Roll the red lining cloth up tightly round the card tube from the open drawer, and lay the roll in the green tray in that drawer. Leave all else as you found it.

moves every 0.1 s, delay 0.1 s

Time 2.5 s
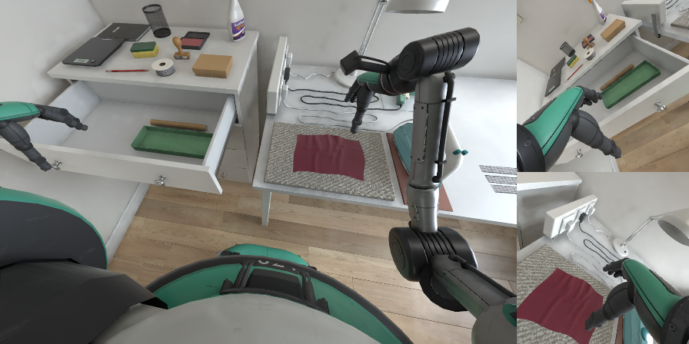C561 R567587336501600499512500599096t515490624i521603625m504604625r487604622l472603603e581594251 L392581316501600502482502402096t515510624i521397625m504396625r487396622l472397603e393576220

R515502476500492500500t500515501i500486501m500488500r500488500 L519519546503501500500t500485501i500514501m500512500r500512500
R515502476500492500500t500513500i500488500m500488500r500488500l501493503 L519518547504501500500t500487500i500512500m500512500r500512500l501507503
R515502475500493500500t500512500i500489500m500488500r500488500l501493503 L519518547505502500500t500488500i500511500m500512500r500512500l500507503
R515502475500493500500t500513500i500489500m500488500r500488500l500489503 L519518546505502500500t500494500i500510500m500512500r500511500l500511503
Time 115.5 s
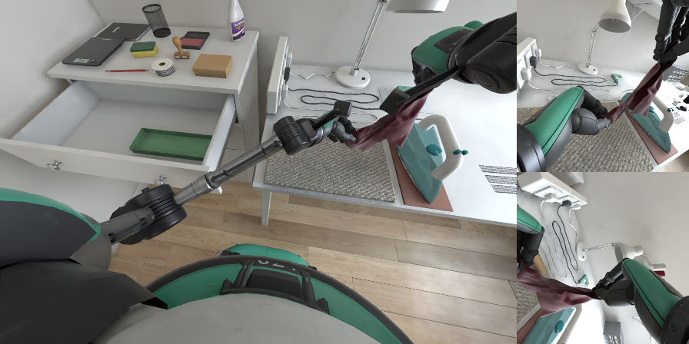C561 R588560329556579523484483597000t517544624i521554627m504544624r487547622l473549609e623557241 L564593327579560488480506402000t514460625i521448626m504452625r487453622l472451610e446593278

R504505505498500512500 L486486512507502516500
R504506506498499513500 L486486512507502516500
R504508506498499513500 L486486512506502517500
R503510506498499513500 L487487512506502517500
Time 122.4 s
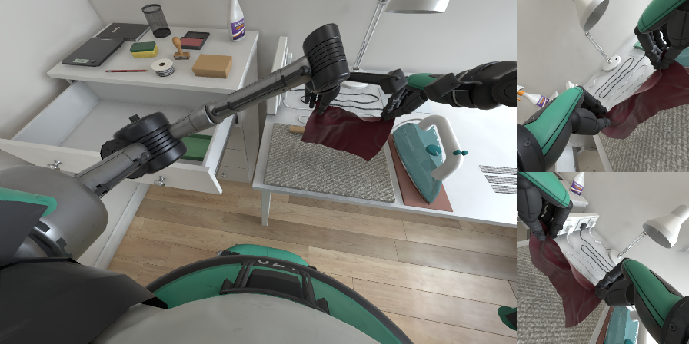C561 R585584329496599512492488599000t517544624i521554627m504544624r487547622l473549609e626560225 L544583336508599510461513409000t514460625i521448626m504452625r487453622l472451610e451569300

R494504467498500499500t500520491i498482493m501497498 L494504468498500502500e497505498
R495504468497500499500t500523489i497481492m501496498e512459473 L494505470498500502500e497504498
R495505473497500500500t501526487i498479491m500495497e509456479 L495505474498500502500
R495504478497500500500t501529485i499477490m500494496e503481484 L496504479498500501500
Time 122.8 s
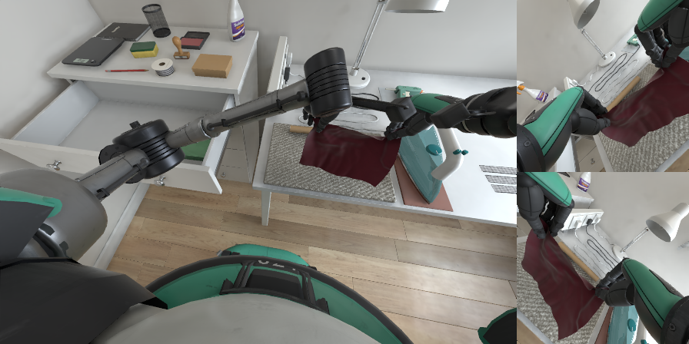C561 R583585315498600509492491599000t519544624i523554627m505545624r487547622l473549609e630544213 L541585323506600508461510409000t514460625i521448626m504452625r487453622l472451610e450572299

R496505480497500500500t500525488i497480491m500495497e496512487 L497505481497500501500
R497508479497500500500t500521490i499481492m501497498e492528483 L497507480496500501500
R498510477496500500500t500524489i498479492m501496498e490529481 L497509478496500501500
R498511477496500501500t502526487i500477491m501495497e490522481 L497511479496500501500
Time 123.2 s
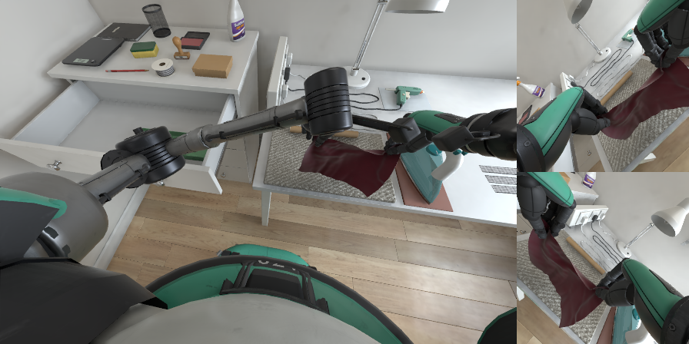C561 R581589305497600505492495600000t518544624i518555627m505545624r487547622l473549609e627553206 L540588314505600503461505408000t514460625i521448626m504452625r487453622l472451610e449574297

R497513480496500501500t501528486i501476490m500494497e491517485 L497513482496500501500
R497515485495500500500t499526488i497480492m500496498e494511490 L498515487496500501500
R498517490495500500500t498518493i498484494m500499500e497505495 L499517492496500501500
R500519497495500501500t497513495i498486495m500502501 L500519499496500501500
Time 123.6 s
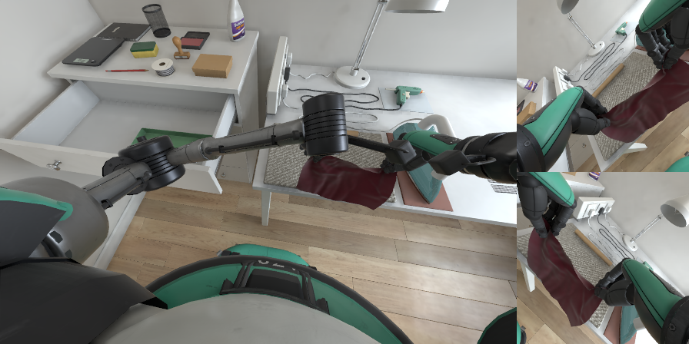C561 R580595298496600499492501600000t520544624i523554627m505541623r487547622l473549609e624558201 L539594307503600498461499408000t514460625i521448626m504452625r487453622l472451610e449578295

R500521503495500501500 L500522504495500501500
R500521509495499501500t497515494m500501500 L501521510495500501500
R502522513495500501500e509484523 L501522514494500501500
R504521517494501501500t499518492i498483494m501500500e502505524 L502522517494500501500
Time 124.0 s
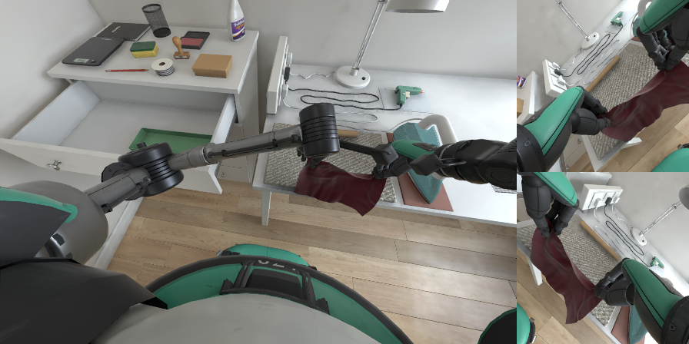C561 R580605301495599490491509599000t519544624i521554627m505542623r487547622l473549609e628553208 L539604311501599489461491409000t514460625i521448626m504452625r487453622l472451610e447580293

R504520520494500501500t499522490i498481492m500499499e493528523 L503521520494500501500
R503520522494500501500t500524488i498479491m500498498 L504519521494500500500
R503520523494500501500t500527486i498478490m500497498 L503519523493500500500
R503518524494500501500t500528485i496477490m500496498 L503519524493500501500
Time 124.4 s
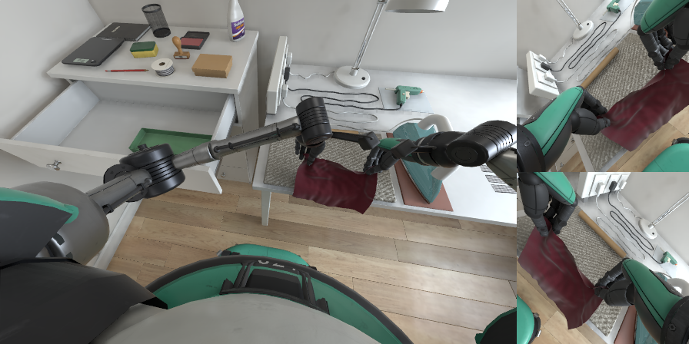C561 R582614310493598481491519598000t520545624i523555627m505542622r487547622l473549609e623566219 L541613320500598479461481410000t514460625i521448626m504452625r487453622l472451610e449580293

R503517524494500501500t499527486 L504517524494500501500
R503516524494500501500 L504515523495500501500
R504514523494500500500 L503514522495500500500
R503512520495500500500 L502512520495499500500
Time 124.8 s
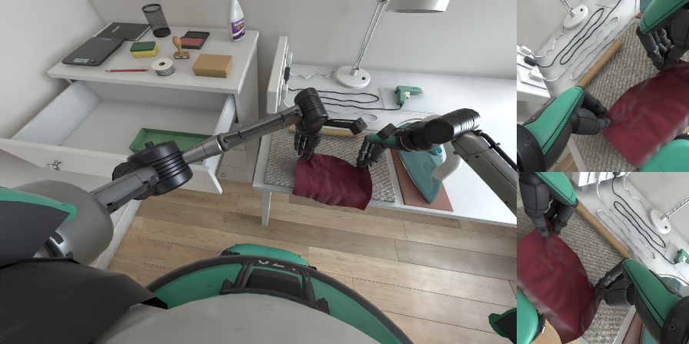C561 R583621320492595471491529595000t519545624i522555627m504540622r487547622l473549609e617574231 L542620329498595470461472412000t515460625i521448626m504452625r487453622l472451610e454579294

R502510518496500500500 L502511519496499501500
R503509517497500501500t500525488i497478491m501499500 L503510517496500501500
R503509516497500501500t500526487 L503508516497500500500
R502505510498500500500t500527486i497476490m500498499 L501505510498500500500
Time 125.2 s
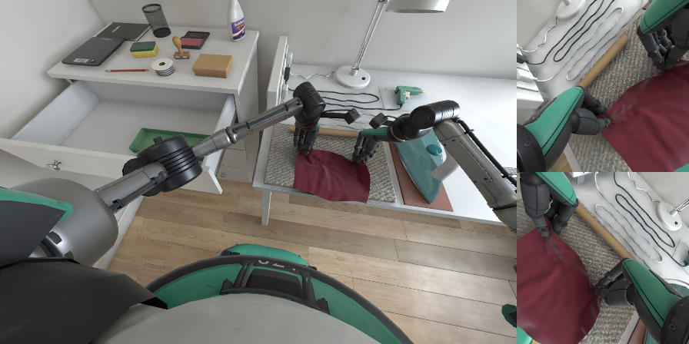C561 R585625327490593465490534593000t519545624i522555627m505542623r487547622l473549609e612577240 L544624337497593464462466414000t515460625i521448626m504452625r487453622l472451610e459576295

R500501504t500525488i497478491 L500501503
Rt498517492i498482493m499500500
Rt498512495i498485495m500503502
R500500499
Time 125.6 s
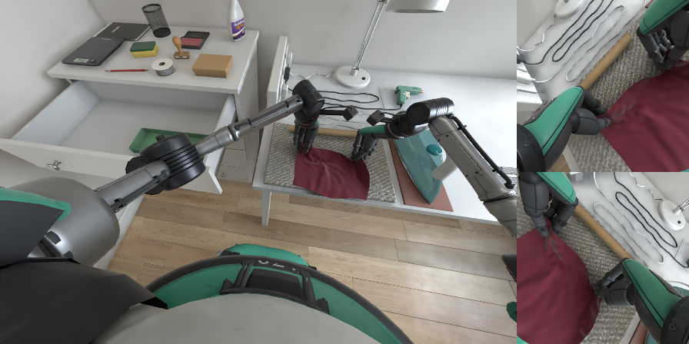C561 R585625328491593464490535593000t519544624i523554627m504541622r487547622l473549609e611577241 L544625338498593463462465415000t515460625i521448626m504452625r487453622l472451610e460576295

hold
hold
L500500500
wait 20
R501500503498500500500 L500500501498500500500
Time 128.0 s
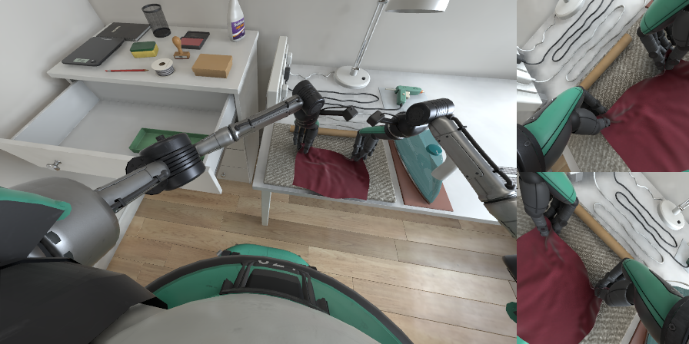C561 R585626328491593464490535593000t519544624i522554627m504541623r487547622l473549609e611577241 L544625338498593463462465414000t515460625i521448626m504452625r487453622l472451610e460576295

R502500506496500500500 L500500502496500500500
R502500507496500501500 L500500503496500501500
R501500507496500501500 L500500503496500501500
R501500507495500501500 L500500503496500501500
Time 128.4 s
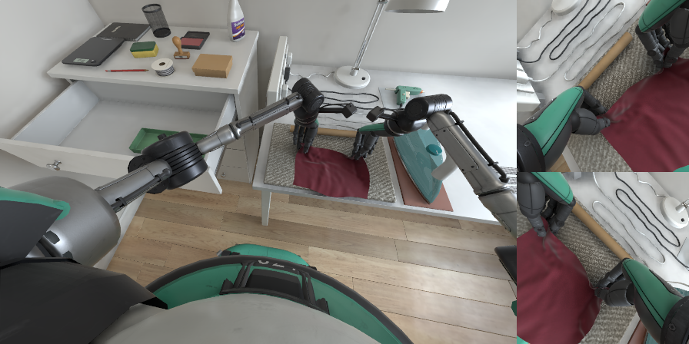C561 R585626330490591460490539591000t519544624i522554627m504541623r487547622l473549609e609577246 L544625339497591458462460416000t515460625i521448626m504452625r487453622l472451610e463574295

R501500506496500500500 L500500503496500501500
R500500504498500500500 L500500501
L499500500499500500500
hold
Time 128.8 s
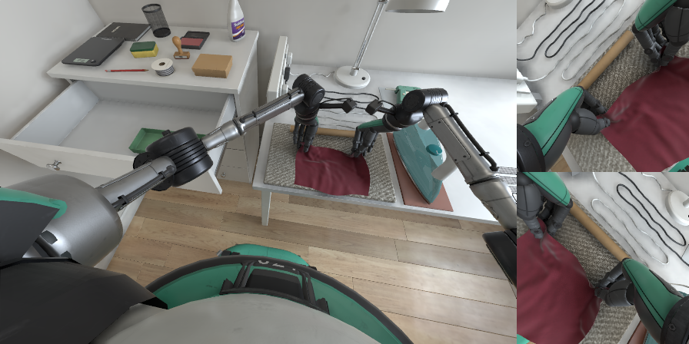C561 R586626333489589455490544589000t519544624i522554627m504542623r487547622l473549609e608576250 L544625339496589454462456418000t515460625i521448626m504452625r487453622l472451610e464573296

hold
R501499502 L501499502
R501499505t498507497i499492497m500506502r500504500l498504500 L501499505t502487495i499507498m500500499r500495500l499495501
R501499506t497493499i499505499m499517503r500510500l498511501 L501499506t501505499i500491501m500490501r499483502l498484501
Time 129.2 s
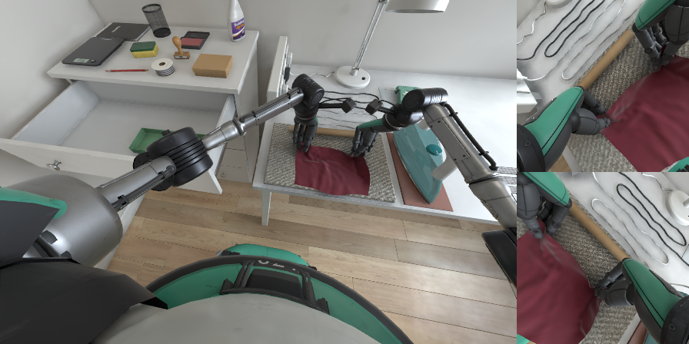C561 R586626333489589455490544589000t519544624i522554627m504542623r487547622l473549609e607576251 L544625340496589454462456419000t515460625i521448626m504452625r487453622l472451610e465573296

R501499506t496481500i499514500m499527503r499520501l499523500 L501499506t500520500i500481500m500475500r499475502l499476501
R501498506502500500500t497478500i499517499m500522502r500522501l500517500 L501498506502500500500t500524500i500477499m501477500r500476500l501477499
R502497506504500499500m500511499r500514500l501510499 L500497507504500499500t500519500i500484499m501487499r501487498
R503496507506500499500t500493500i500507499m500507499r501506499l501506499 L500496508506500499500i500492499m500492499r501494498l502493498
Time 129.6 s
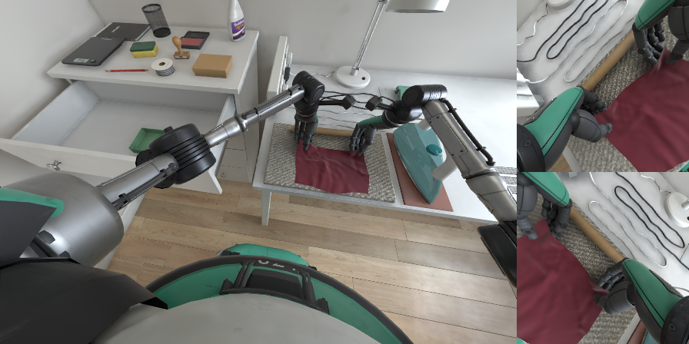C561 R586625336489590457490542590027t515525624i521568626m504567626r487569623l471570610e607576252 L544624343496589455462457418034t515478625i521429626m504429625r487427623l471425610e466572297

R503495507507500499500 L500495508508500499500t500502500e492498503
R503493507508500498500 L500493507509500499500l500499500
R502491506510501498500r500501500 L499491507509500498500
R502488504511500499500 L499489505511500498500m500500501
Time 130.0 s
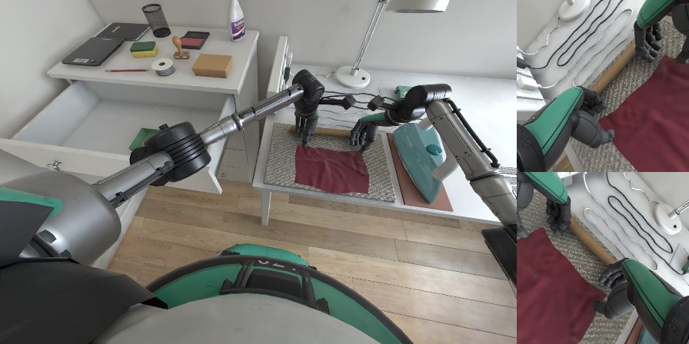C561 R588623340492594467491532594036t515521624i521572625m504572625r488572622l472574609e608576249 L544622347498594466462468413044t515483625i521424625m504424625r487424622l473421609e462571298

R503487502511500498500 L499487504512500498500
R505484496511500498500 L501486504511498497500
R507483489511499498500 L502487504511497497500
R510482483510498497500 L502487503511496497500
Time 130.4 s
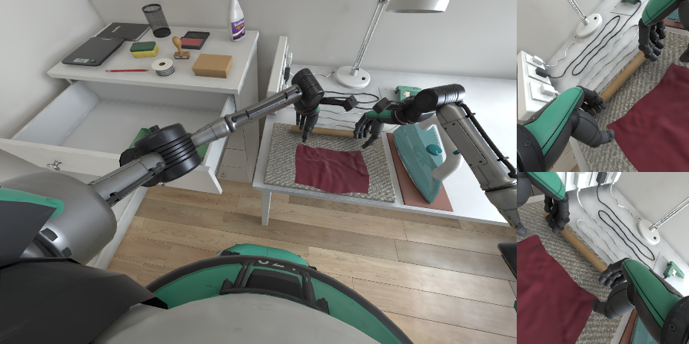C561 R590617340494598484491516598036t515521624i521572625m504572625r488573622l472575609e613575240 L545617350502599483462485409044t515482625i521424625m504424626r487424622l472421609e457573298

R512482479509498497500 L503487503511495497500
R513481477508498498500 L503487504510495497500
R512482478507498498500 L503488504509495497500
R507489487504499498500 L502492502506497498500
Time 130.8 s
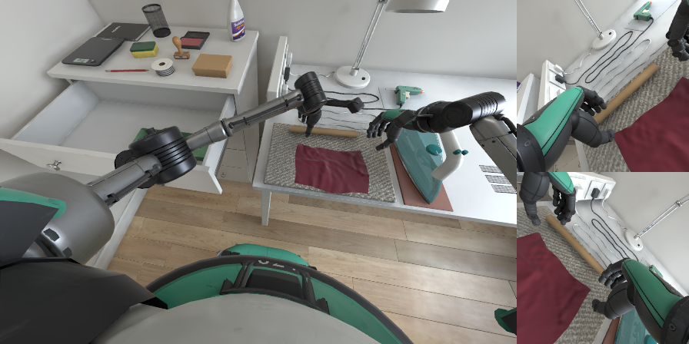C561 R595609332499600498489502599036t515521624i521572625m504572625r488573622l472575609e621569226 L546611352507600499469501405044t515482625i521424625m504424626r487424622l472421609e456574297

hold
hold
hold
L507506505501498501500
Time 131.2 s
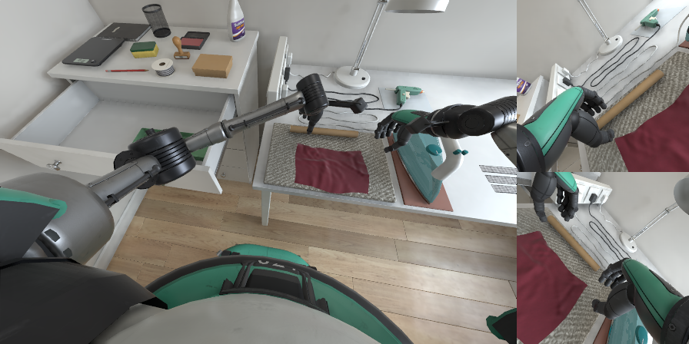C561 R596607330500600500488500599036t515521624i521572625m504572625r488573622l472575609e622568225 L546610352508600503470505405044t515482625i521424625m504424626r487424622l472421609e455574297

L516511510502496503500
L520513512502495503500
L520513512502495503500
L518514510502496503500e528488499
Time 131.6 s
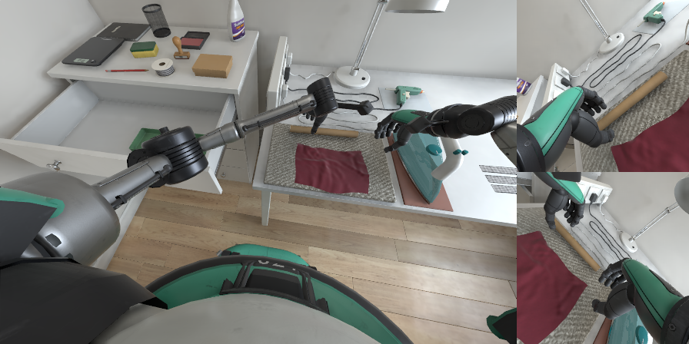C561 R596607330500600500488500599036t515521624i521572625m504572625r488573622l472575609e622568225 L553615357504600505476506403043t515482625i521424625m504424626r487424622l472421609e467572296

L516514509502497502500e525484501
L510515507501498501500e518487500
L506515505e512492500
L503513503e507495500
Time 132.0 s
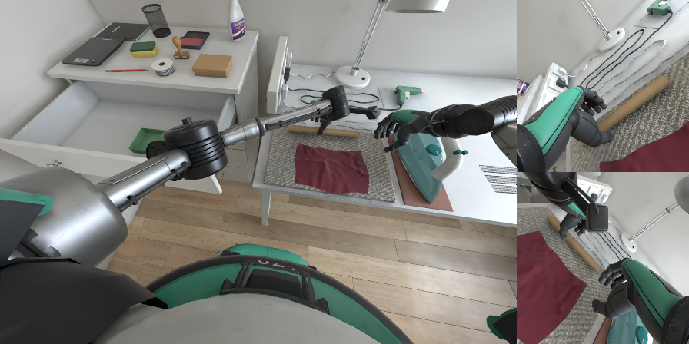C561 R596607330500600500488500599036t515521624i521572625m504572625r488573622l472575609e622568225 L558622361501600506480506402043t515482625i521424625m504424626r487424622l472421609e476566296

L502511501e504498499
L500509501e503498499
L500509500e502499500
L500504500e501499500
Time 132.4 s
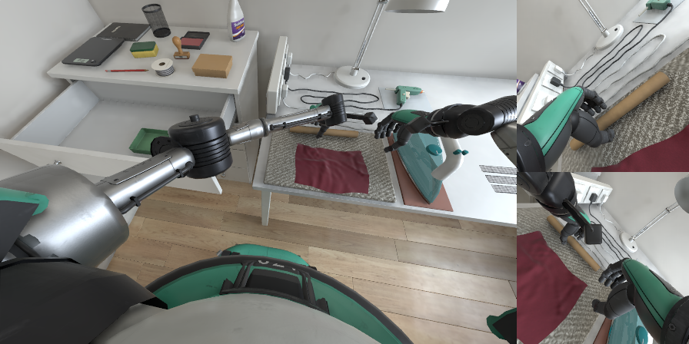C561 R596607330500600500488500599036t515521624i521572625m504572625r488573622l472575609e622568225 L559627361501600507480507402043t515482625i521424625m504424626r487424622l472421609e478565296

hold
hold
hold
R502500492t500498500i500502500m500502500r500502500l500502500 L500501500t500496500i500502500m500504500r500503500l500502500
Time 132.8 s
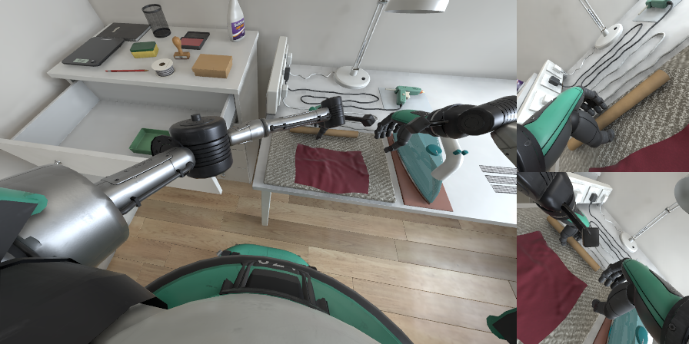C561 R596607330500600500488500599036t515521624i521572625m504572625r488573622l472575609e622568225 L559628361501600507480507402043t515482625i521424625m504424626r487424622l472421609e478565296

R505501485 Lt500494500i500505500m500506500r500505500l500504500e501497502
R507502482r500502500 L500501500m500506500r500505500l500504500
R507502482 Lt500495499i500505500m500506499r500505500l500505500e501495502
R506502483 L500500501t500495499i500504500m500506499r500505500l500505500
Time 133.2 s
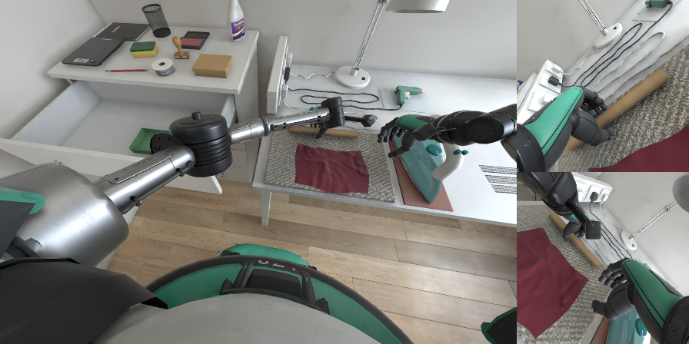C561 R598608324500600500488500599039t515520624i521574625m504574625r488575622l472576609e625562217 L559628361501600506479507402034t515478625i521429625m504430626r487429622l472425609e478564297

R507503483 Lt500496500i500504500m500505500r500505500l500505500
R507503482e509473484 Lt500497500i500504500m500504500r500505500l500505500
R507502482 Lt500497500i500504500m500504500r500505500l500505500
R505502483 Lt500496500i500504500m500501500r500505500l500506500
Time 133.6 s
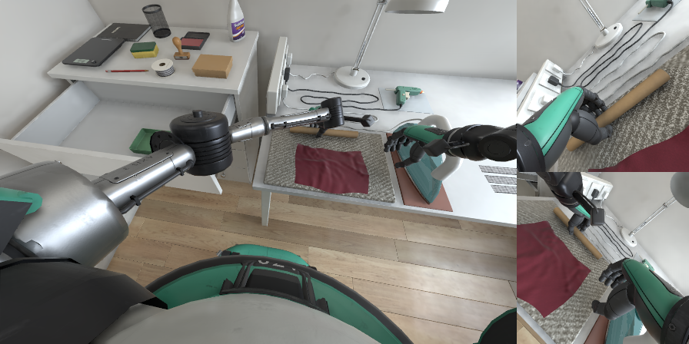C561 R601609316500600500488500599039t515520624i521574625m504574625r488575622l472576609e629551210 L559628362501600506480507402024t515474624i521434625m504435625r487435622l472432609e478563297

R504502484 L500499499t500501500i500505500r500505500l500506500
R502503484 L499495499t501494498i500502499m500502499
R500505483500500500500 L499491497t501487496i500505498m500504498r500502499
R499506483 L499486490t502480494i499506497m500505498r500502499
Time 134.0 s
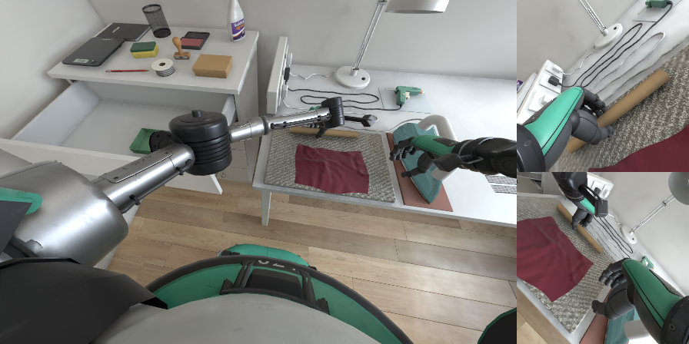C561 R603610310500600500488500599039t515520624i521574625m504574625r488575622l472576609e628550205 L559628361501600507480507402023t515475624i521436626m504436625r487439622l472438609e478563297

R498506484 L498483483t501483496i499508498e484495509
R498505484 L497482476t500484496e482495510
R498505484 L497484471500500500500i500509498e484498507
R497506484 L501490465
